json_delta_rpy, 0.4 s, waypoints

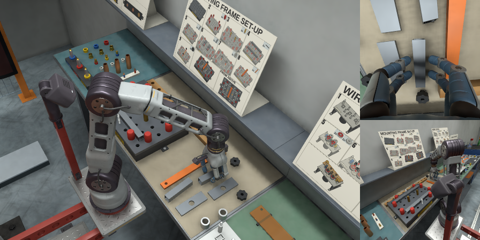R 648 -268 29, 0 -1 -100, 10 99 -1, 36, tips 18 -26 147, 18 26 147, -18 26 147, -18 -26 147. Base. Camera 86 -825 1161, 40 55 -73, 81 -59 0

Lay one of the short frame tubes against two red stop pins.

{"arm": {"position": {"x": 0.1, "y": -0.2, "z": -8.7}, "rotation": {"roll": -0.1, "pitch": 0.0, "yaw": 0.0}, "thumb": {"thumb_x": 0.0, "thumb_y": -0.1, "thumb_z": 0.0}, "index": {"index_x": 0.0, "index_y": 0.0, "index_z": 0.2}, "middle": {"middle_x": 0.0, "middle_y": 0.1, "middle_z": -0.5}, "ring": {"ring_x": 0.0, "ring_y": -0.2, "ring_z": 0.0}}, "base": {"forward": 0.0, "left": -0.1, "turn_left": 0.0}}
